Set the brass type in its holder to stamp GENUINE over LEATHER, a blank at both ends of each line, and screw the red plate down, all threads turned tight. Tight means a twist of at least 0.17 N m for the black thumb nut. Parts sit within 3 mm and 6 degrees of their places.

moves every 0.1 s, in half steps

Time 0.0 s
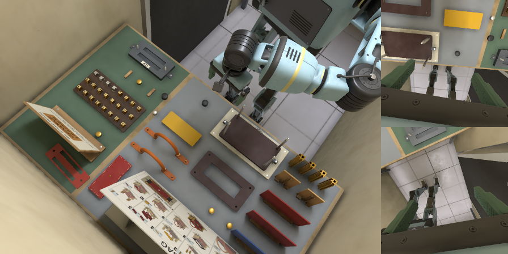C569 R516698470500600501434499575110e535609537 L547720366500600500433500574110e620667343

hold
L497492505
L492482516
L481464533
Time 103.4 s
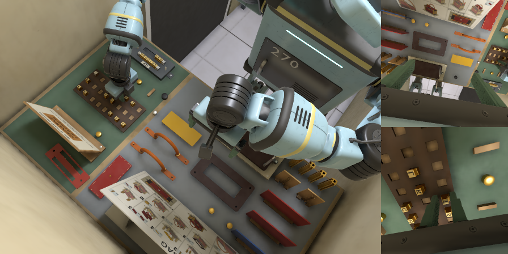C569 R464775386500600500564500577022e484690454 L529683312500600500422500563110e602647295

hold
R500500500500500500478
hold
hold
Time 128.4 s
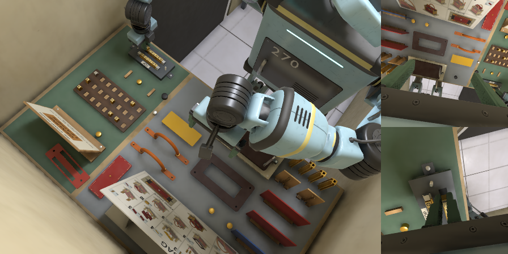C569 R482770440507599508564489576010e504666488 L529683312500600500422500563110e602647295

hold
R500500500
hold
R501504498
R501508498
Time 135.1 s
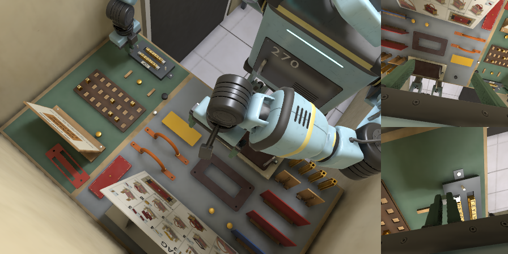C569 R468767435505600506564492576010e500668485 L529683312500600500422500563110e602647295

R565504541
R542508527502500499500
R524518517
R509524507501500498500
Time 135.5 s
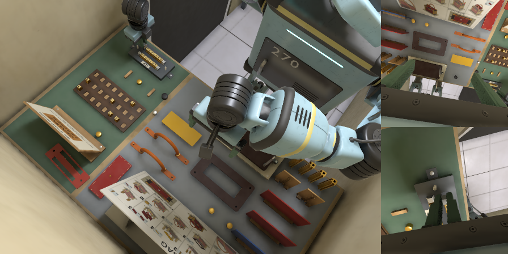C569 R479769442506600508564490576010e505665489 L530683312500600500422500563110e602647295

R502516501
hold
hold
R501504498
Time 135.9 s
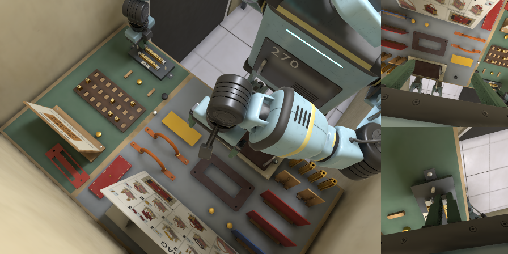C569 R479771442507599508564490576010e504665488 L529683312500600500422500563110e602647295

R501508498
R502508499
R501506498
R499504498
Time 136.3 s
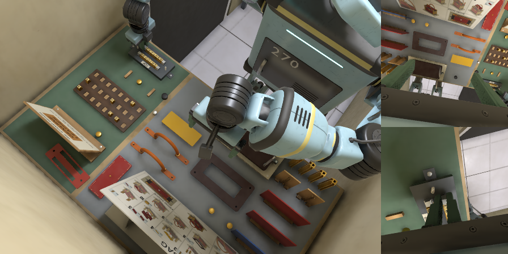C569 R480772441507599508564490576010e503666488 L529683312500600500422500563110e602647295

R499504498
R501504498496500505500
R500504500491500508500
R499504502489500509500
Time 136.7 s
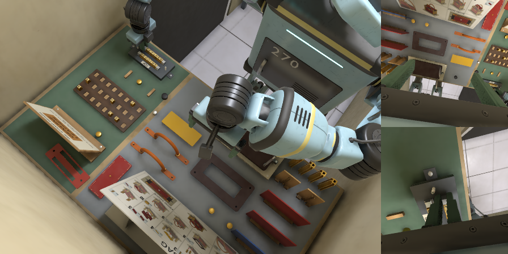C569 R480773441504600505564494576010e504665488 L529683312500600500422500563110e602647295

R501504502491500508500
R501502502495502505500
hold
hold
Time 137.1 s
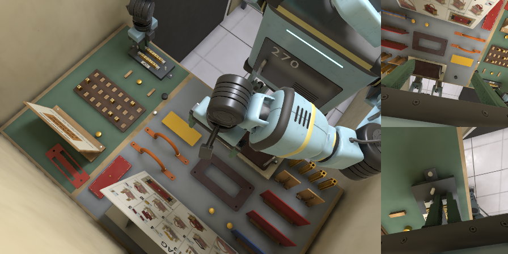C569 R480774442500600500565500576010e506664490 L529683312500600500422500563110e602647295

hold
R500502500500500500512
hold
hold
hold
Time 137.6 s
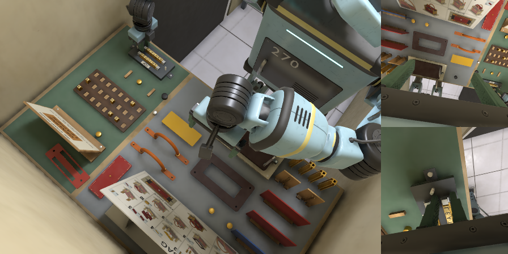C569 R480774442500600500565500576022e505664490 L529683312500600500422500563110e602647295

R500492500
R500478500
R500462500
R501448498
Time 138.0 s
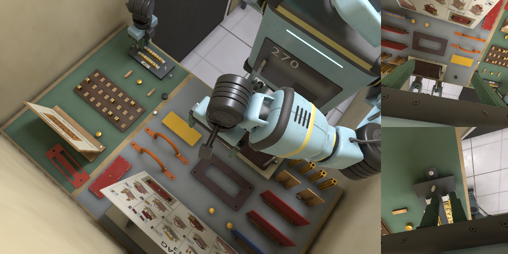C569 R480769442500600500565500576022e508662491 L529683312500600500422500563110e602647295

R502436492501498498540e527482520
R502426486500498500540
R499418481500500500540
R500412477501500498533
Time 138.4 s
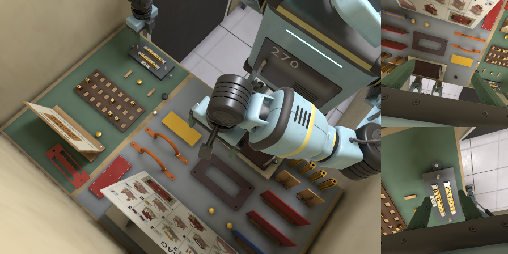C569 R480753439500600500565500576059e513657495 L529683312500600500422500563110e602647295

R501412475
R503414476500500500500
R502428480e510500507
R500452485
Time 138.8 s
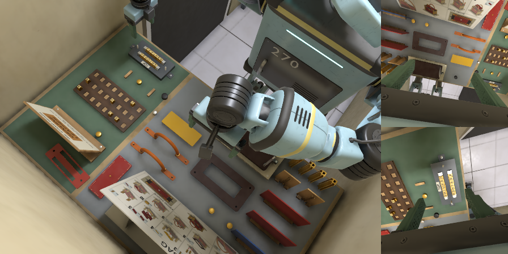C569 R480735434500600500565500576077e517655497 L529683312500600500422500563110e602647295

R500474492
hold
R500500500
hold
hold
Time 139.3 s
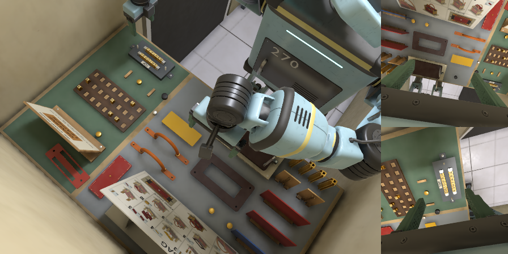C569 R480731433500600500565500576077e517655497 L529683312500600500422500563110e602647295

B500499503
B500497511
B499494523
B499491535
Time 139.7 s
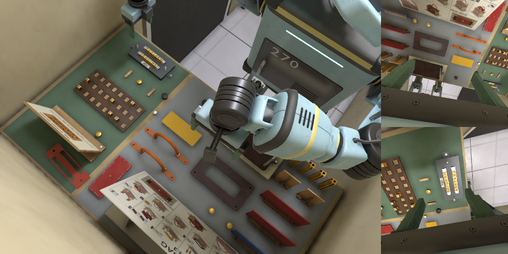C569 R478731429500600500562500579077e512655495 L532683310500600500420500560110e604647295

B500489546
B500486555
B499484563
B499483569
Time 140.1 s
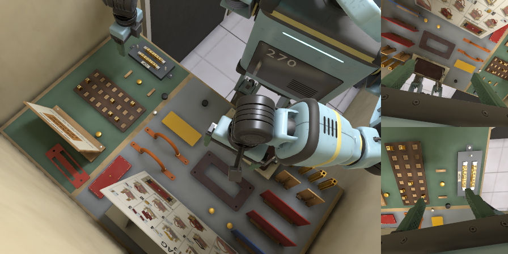C569 R469731410500600500548500588077e492655480 L541683301500600501411500546110e616647299

B500482573
B500481574
B500481575
B500482573
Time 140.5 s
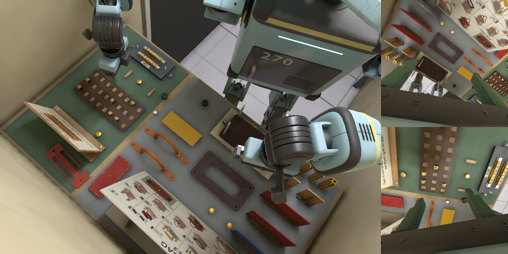C569 R462731381500600500527500596077e469656455 L557683293500600500403500524110e630647307

B500483569
B499484564
B499486556
B500488547
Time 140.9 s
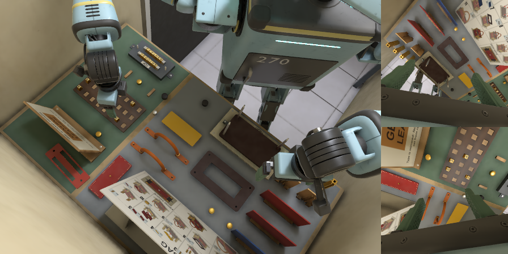C569 R462731356500600500507500600077e454656430 L573683288500600500400500505110e641647316

B500491536
B499494525
B499497514
hold
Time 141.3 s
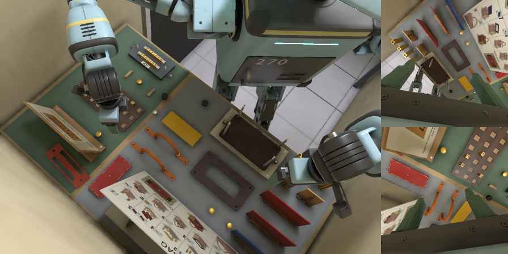C569 R463732345500600500499500600077e449656418 L579683287500600501400500496110e645647321

hold
hold
hold
hold
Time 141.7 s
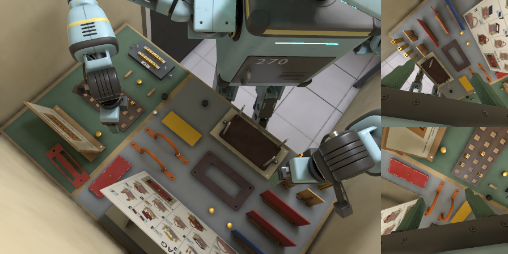C569 R463731345500600500499500600077e449655418 L579683287500600501400500496110e645647321

hold
R484500494500478500500
R467498486500454500500
R451498480500432500500
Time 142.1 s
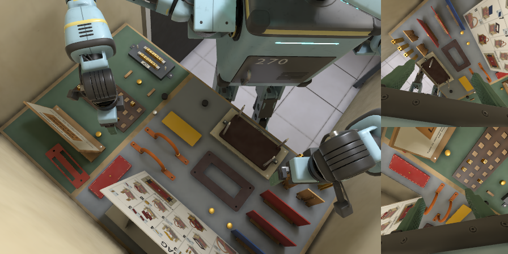C569 R460731344500600500482500598077e449656418 L579683287500600500400500496110e645647321

R440500475498416501500
R435500473498410501500
R435500473499408503500e491518479
R435500473499406503500e491524479
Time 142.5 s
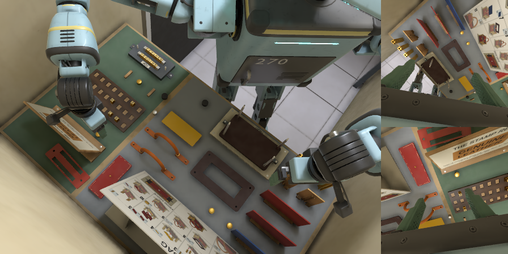C569 R446731339500600500425500566077e447658413 L579683287500600500400500496110e645647321

R435500473498406501500e492518474
R435500473498408501500e494512473
R435498473499408503500e494516473
R438500474499408503500
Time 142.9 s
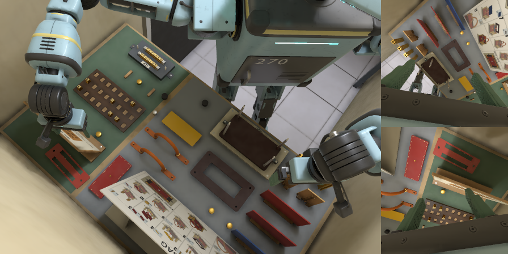C569 R431731333500600500400500502077e445662407 L579683287500600500400500496110e645647321

R436500472498408501500
R438500474498410501500
R443500478498418504500
R452500481498432504500
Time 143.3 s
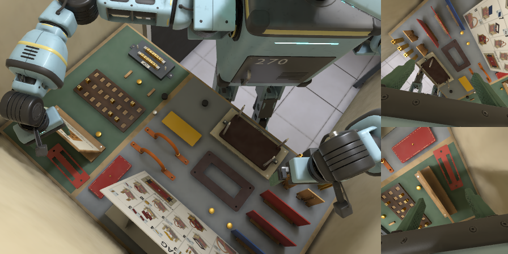C569 R418731327500600500420500439077e444667399 L579683287500600500400500496110e645647321

R468500488499454503500
R486500493501478502500
R496500498500494500500
hold
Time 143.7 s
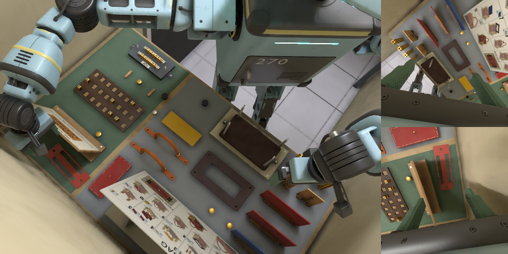C569 R413731325500600500435500424077e444668395 L579683287500600500400500496110e645647321

hold
R497514495500500500506
R493528490
R491540487
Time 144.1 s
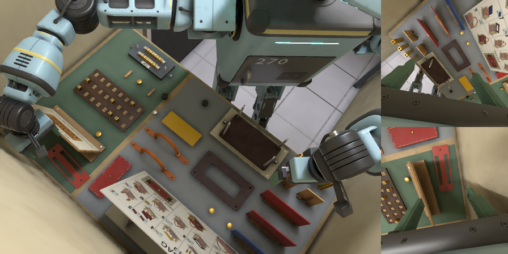C569 R413734324500600500435500424083e444669394 L579683287500600500400500496110e645647321

R490548488
R495556492
R498560497
R500560500
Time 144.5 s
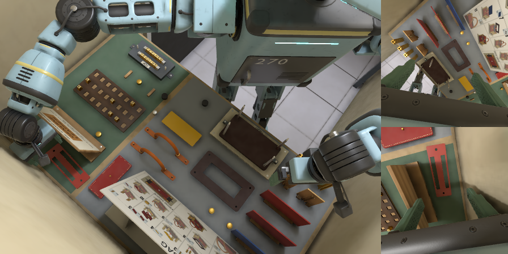C569 R411746323500600500436501424083e445673389 L579683287500600500400500496110e645647321

R502560499498500501500
R500562500
R500562500
R499560498
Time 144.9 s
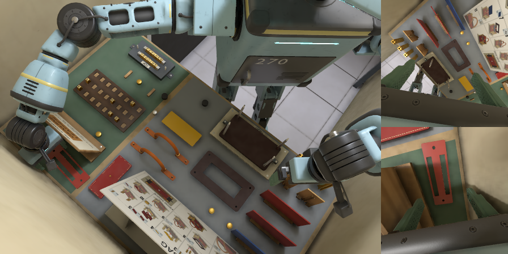C569 R411760323500600500436500423083e445676386 L579683287500600500400500496110e645647321

R500558500
R500550500
R500538500
R500522500
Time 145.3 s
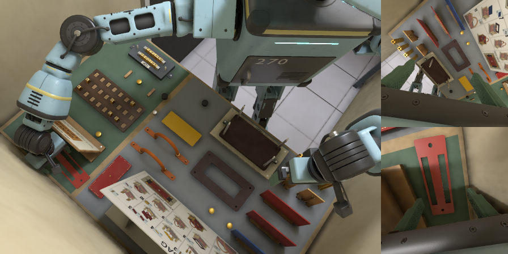C569 R411771323500600500436500423083e446681382 L579683287500600500400500496110e645647321

hold
hold
hold
R501506502
R502516503
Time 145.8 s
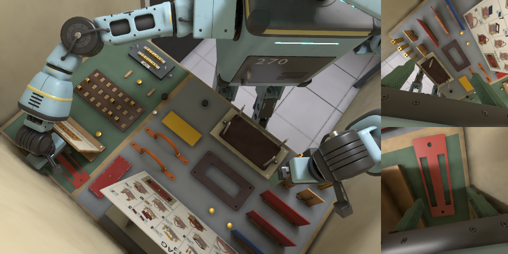C569 R411772323500600500436500423083e446681382 L579683287500600500400500496110e645647321

R504522502
R504524502
R502522503
R501518502
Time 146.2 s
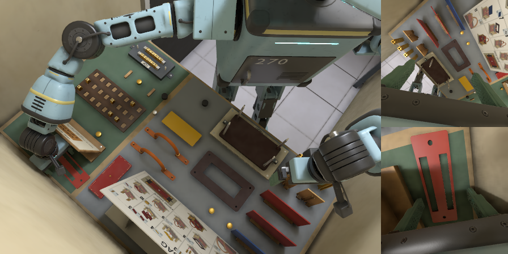C569 R412777324500600500436500423083e446683381 L579683287500600501400500496110e645647321

R500516500500502500500
R500512500
R500506500
R500502500
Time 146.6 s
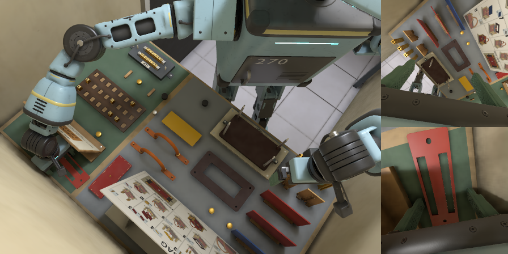C569 R412780324500600500435500424083e447685380 L579683287500600500400500496110e645647321

hold
R500500500500500500460
R500500500500500500460
R499500498500500500460
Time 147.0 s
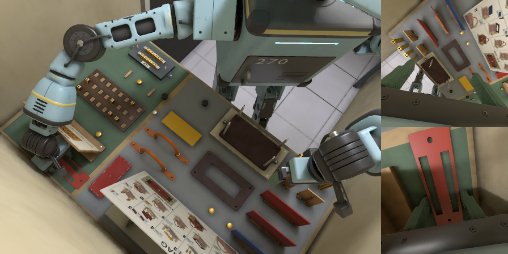C569 R412780324500600500435500424057e447685380 L579683287500600501400500496110e645647321

R500500500500500500460
R500498500500500500490
R499488498500500500490
R498478497498500501490
